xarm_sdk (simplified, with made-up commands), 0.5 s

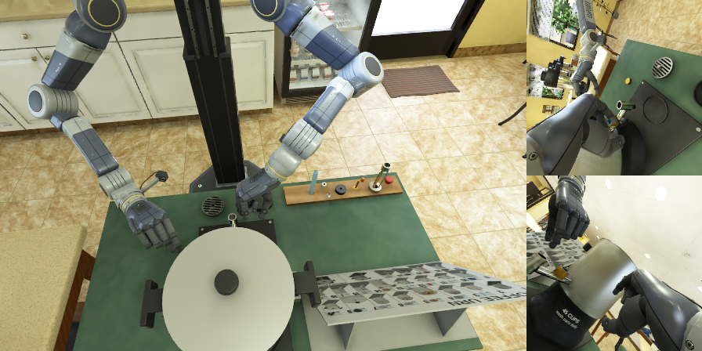R 568 -81 186, 68 41 -61, 39 50 77, 30, tips 15 15 124, 15 78 125, 7 44 74, -10 40 66, -21 39 59. L 497 110 182, 44 -4 -90, 8 100 -1, 13, tips 15 -27 124, 15 -67 125, 6 -43 74, -10 -40 65, -22 -39 59. Base. Camera 830 113 807, -59 4 -81, 10 100 -2
right.set_servo_cartesian([567.9, -81.3, 185.5, 128.3, 10.1, 129.2])
right.set_gripper_position(269)
right.move_thumb(14.6, 15.4, 124.3)
right.move_index(14.8, 77.6, 125.2)
right.move_middle(6.6, 43.9, 73.9)
right.move_ring(-10.1, 39.9, 65.9)
right.move_little(-21.3, 38.6, 59.0)
left.set_servo_cartesian([497.5, 109.8, 182.3, -179.7, 26.0, 175.4])
left.set_gripper_position(118)
left.move_thumb(14.9, -26.8, 123.8)
left.move_index(15.2, -67.1, 124.8)
left.move_middle(6.0, -43.2, 73.6)
left.move_ring(-10.1, -40.3, 65.5)
left.move_little(-21.6, -38.9, 59.3)
base.move(0.0, 0.0, 0.0)

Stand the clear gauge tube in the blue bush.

right.set_servo_cartesian([567.8, -81.2, 185.6, 128.3, 10.1, 129.2])
right.set_gripper_position(267)
right.move_thumb(14.7, 16.2, 124.2)
right.move_index(14.8, 77.2, 125.2)
right.move_middle(6.6, 43.9, 74.0)
right.move_ring(-10.2, 39.8, 65.9)
right.move_little(-21.2, 38.9, 58.2)
left.set_servo_cartesian([424.7, 207.6, 179.1, -179.7, 22.9, 156.7])
left.set_gripper_position(132)
left.move_thumb(14.6, -25.6, 123.9)
left.move_index(14.8, -67.9, 124.9)
left.move_middle(5.7, -43.2, 74.1)
left.move_ring(-10.1, -40.4, 65.8)
left.move_little(-21.3, -38.9, 59.6)
base.move(0.0, 0.1, 0.0)
